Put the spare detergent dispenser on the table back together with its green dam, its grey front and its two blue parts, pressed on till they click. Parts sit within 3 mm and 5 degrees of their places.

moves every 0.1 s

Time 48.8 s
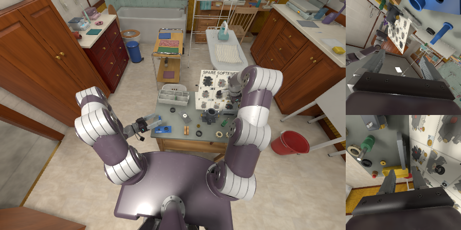C558 R612662369538593499504500600044e574565317 L480661343585507552450543576094e425589321

R505509497500506499500
hold
R500500499
hold
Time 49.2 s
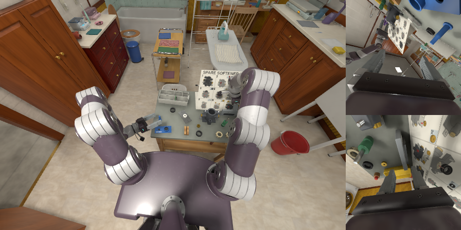C558 R614665368538592496510500600044e575567318 L480661343585507552450543576094e425589320

hold
hold
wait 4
R499506500
R498514501
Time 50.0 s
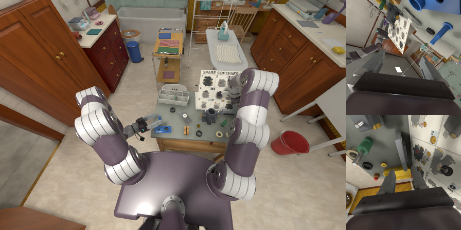C558 R614667368538592496510500600044e575568319 L480661344585507552450543576094e425589321

R499524501500499500500
R499529501
R500526500
R500518500
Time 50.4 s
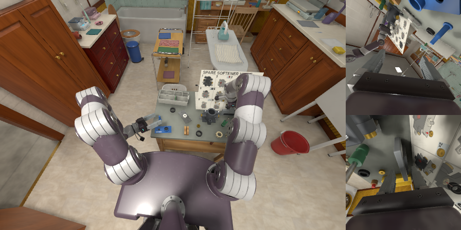C558 R613677369538592496509500600044e575575322 L480661343585507552450543576094e425589320

R500508499
R500502499
hold
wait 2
R500499499500500500460
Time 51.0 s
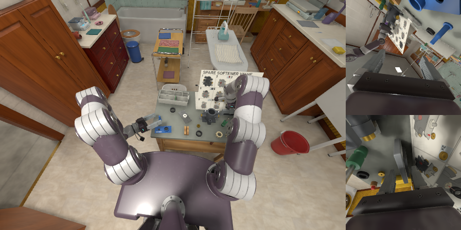C558 R613679369538592497509500600044e576577323 L480661343585507552450543576094e425589320

R500499499500500500460
R500499499500500500468
hold
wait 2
R500492499
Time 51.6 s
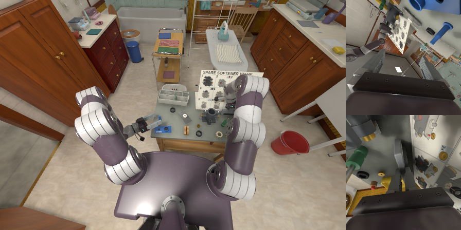C558 R613679369538592497509500600014e576577323 L480661343585507552450543576094e425589320

R500484499
R500474499
R499469498
R498468500500499501500
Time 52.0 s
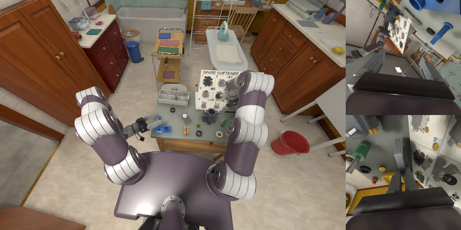C558 R613670369538592497509500600014e575571320 L480661343585507552450543576094e425589320

R496470504500496500500
R489468510500491500500
R479464513500485500500
R467463511500480500500
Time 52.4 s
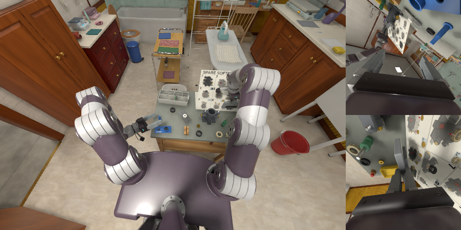C558 R608657373538592502496500600014e571563316 L480661343585507552450543576094e425589320

R458465506500476500500
R452470501500474500500
R449476497500473501500
R446482495500473501500
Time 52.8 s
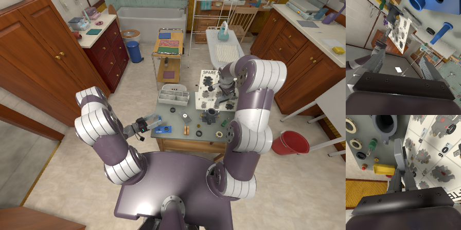C558 R589644375536592516461500592014e561552308 L480661343585507552451543576094e425589321

R445487494500473501500
R444492494500473500500
R443496496500473500500
R442501500499473501500
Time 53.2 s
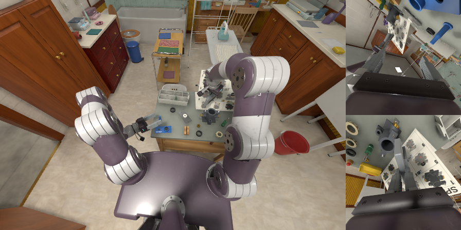C558 R566640373528592528429500570014e552545300 L480661344585507552451543576094e426589321

R442506504499474501500
R445513512500474501500
R450518521500475501500
R461524530500478501500
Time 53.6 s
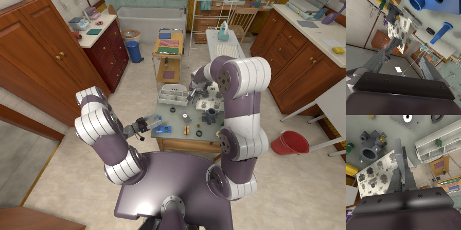C558 R543644378516592535408501540014e545548303 L481661344585507552450543576094e426589321

R473528537501482501500
R487528539501487501500
R499524535501491501500
R506520528501494501500
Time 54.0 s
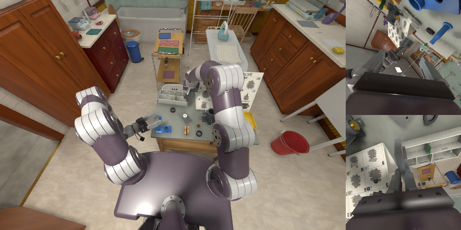C558 R536655393508593537402500520014e543561315 L481661343585507552450543576094e426589320

R508515522501496501500
R508511516501498500500
R508509512501499500500
R508507509
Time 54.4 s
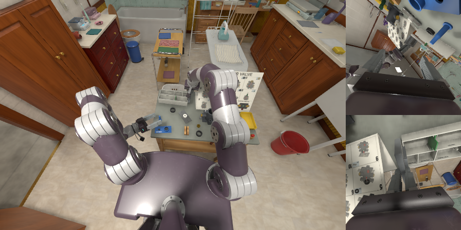C558 R539660400506592538401500517014e544569321 L480661343585507552450543576094e425589320

R507505506
R504504503
R502503500
hold
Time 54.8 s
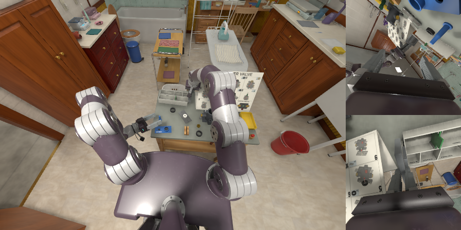C558 R541663403506592538401500516014e545571322 L480661343585507552450543576094e425589320

hold
R501499499500499500500
hold
hold
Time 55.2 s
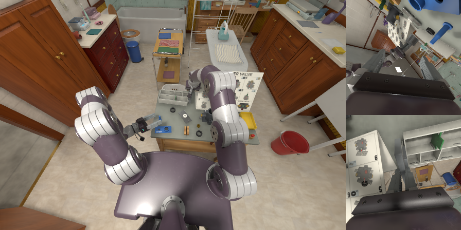C558 R541663403506592538401500516014e545571323 L480661343585507552451543576094e425589320

hold
hold
R501501499
R502503500501501501500
R502505500
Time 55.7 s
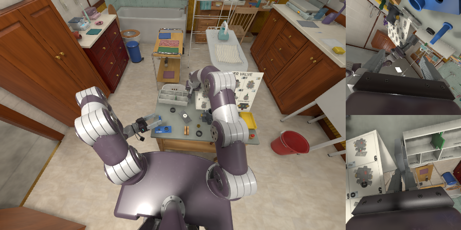C558 R541665403505592539401499516014e545572323 L480661343585507552451543576094e426589320

R502505500
R502504500
R501503500
R501502499
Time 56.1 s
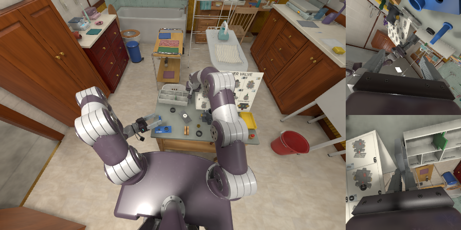C558 R541667404505592539401499516014e545573324 L480661343585507552450543576094e426589320

R500503499
hold
hold
hold
hold
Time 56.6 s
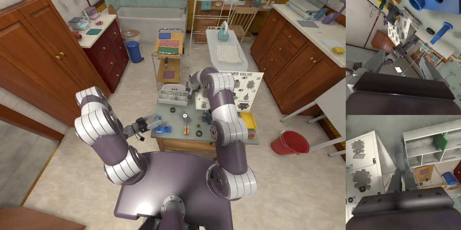C558 R541667404505592539401499516014e545574324 L480661343585507552451543576094e426589320

hold
R502499498
hold
hold
hold
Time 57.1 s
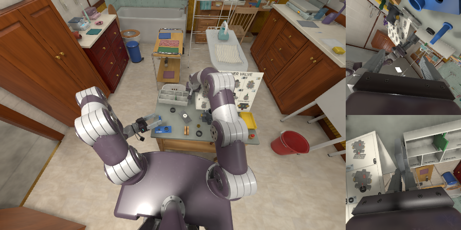C558 R541667403505592539401499516014e545574324 L480661343585507552451543576094e426589320

R501505499
R501513499
R501521499
R501524499
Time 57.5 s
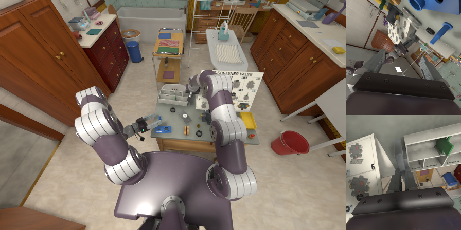C558 R541674403505592539401499516014e545577325 L480661343585507552450543576094e426589320

R501519499
R501513499
hold
R501500499
